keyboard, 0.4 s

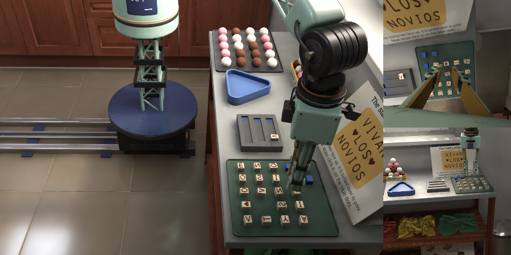R 255 673 564, 1 100 -2, -25 -1 -97, 32. Base. Camera 751, 1 68 73, 100 -1 0

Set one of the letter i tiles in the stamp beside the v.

> d2 f16 s32 k1 q13 j1
